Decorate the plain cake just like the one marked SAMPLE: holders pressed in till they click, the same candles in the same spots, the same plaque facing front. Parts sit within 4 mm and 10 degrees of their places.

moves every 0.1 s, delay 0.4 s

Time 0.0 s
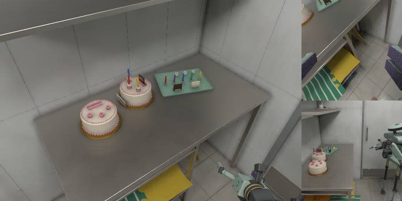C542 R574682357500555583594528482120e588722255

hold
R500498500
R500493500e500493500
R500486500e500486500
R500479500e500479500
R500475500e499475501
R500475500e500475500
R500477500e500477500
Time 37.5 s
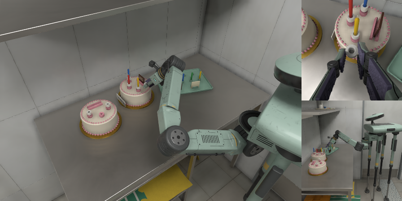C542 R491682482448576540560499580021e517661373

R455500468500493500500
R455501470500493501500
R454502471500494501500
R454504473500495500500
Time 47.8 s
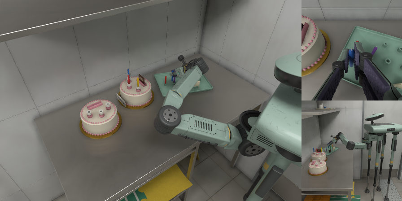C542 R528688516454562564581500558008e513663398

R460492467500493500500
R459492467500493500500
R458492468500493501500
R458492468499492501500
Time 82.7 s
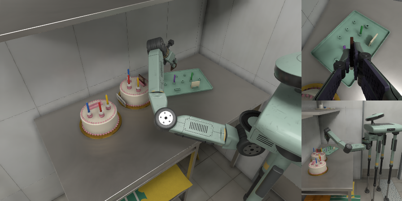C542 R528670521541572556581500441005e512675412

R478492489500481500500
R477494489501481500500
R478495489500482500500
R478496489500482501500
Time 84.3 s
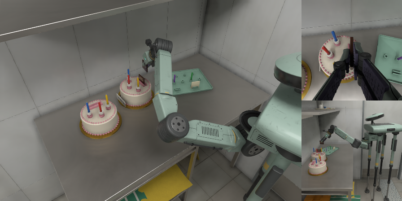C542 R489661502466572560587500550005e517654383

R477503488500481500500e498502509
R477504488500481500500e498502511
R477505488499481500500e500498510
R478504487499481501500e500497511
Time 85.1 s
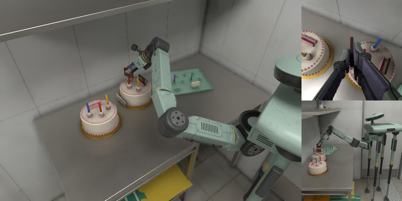C542 R469664491439572531546500589005e517652387

R479505488500482501500
R479505488500481500500
R479506488500481500500
R479506488499481500500
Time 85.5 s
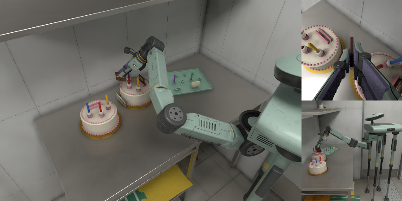C542 R459666486432572513519500598005e516653394

R479506488499482501500
R479507488500482501500
R477508487500481501500
R474510485500481500500
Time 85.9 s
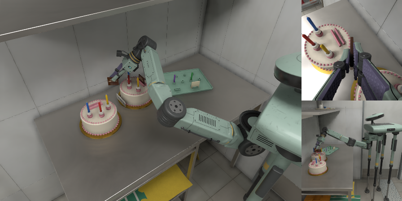C542 R449669480431572493489500599005e517653401

R471513485500482500500
R468518483500485501500
R468523483500489501500
R476523487500493501500
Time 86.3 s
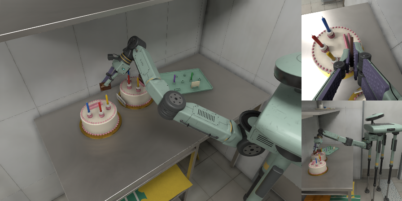C542 R439672474436572473462501592005e518654412

R488519495
R496509499
hold
hold
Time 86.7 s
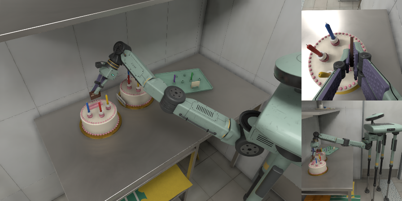C542 R426681467444573460443501582005e520659426

hold
R500507501500501500500
R500513501500502500500
R499514500
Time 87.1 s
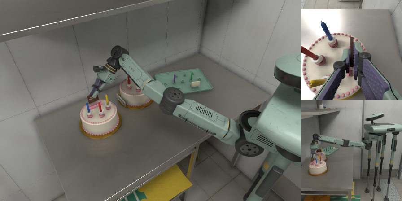C542 R424684466443572460442500582005e520661427

R499511499
R500509500
R500510500
R500510500
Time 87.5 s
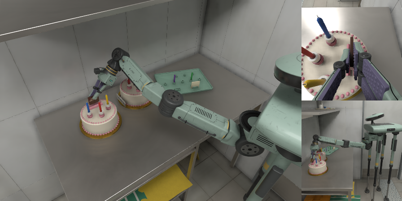C542 R424688466443572461444500583005e519663425

R500508500
R501504500
hold
hold
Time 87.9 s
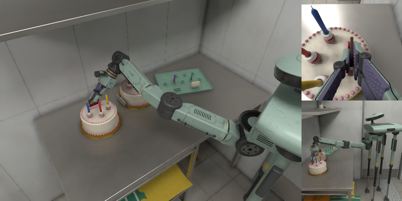C542 R424692466443572461444500583005e517665423

R500502500
R500501501500500499518
R500500501
hold
R500499500
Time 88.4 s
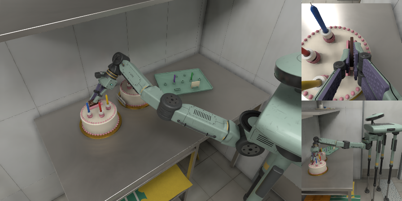C542 R424693466442572461443499582005e517665422

hold
hold
R501499500
R504494503
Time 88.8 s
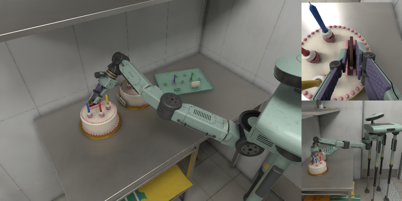C542 R424693466443572461443500582019e517665423

R509488506
R514483510
R516479511
R519473513
R522467513
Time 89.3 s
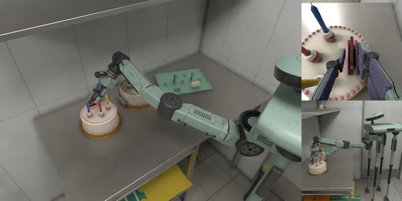C542 R426691467443572461443500583024e518664423

R522461507
R520460499499500500540
R521465496499500500540
R523473497500500499540
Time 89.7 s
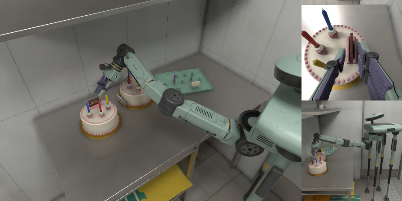C542 R432682472443572461444500583024e519660425

R520481499500500499540
R514490501500500500540
R507496501500499500533
hold
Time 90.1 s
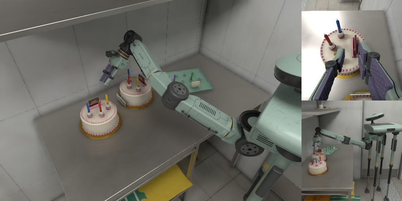C542 R441666473442572461444500583030e523651424

hold
hold
hold
hold
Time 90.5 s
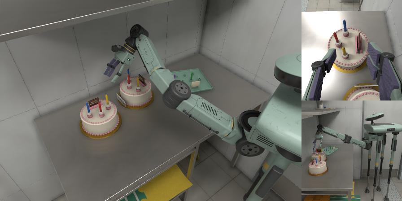C542 R448660473443572461444500583064e523647422

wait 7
R501500500
hold
R500500500
hold
hold
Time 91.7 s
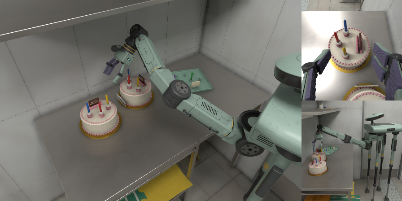C542 R448660473443572461443500582079e524647422

hold
hold
hold
hold
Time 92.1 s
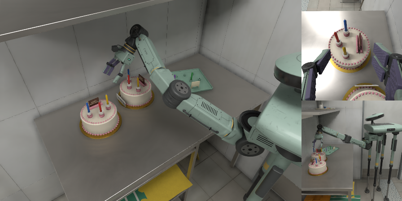C542 R448660473443572461443500582079e524647422

done
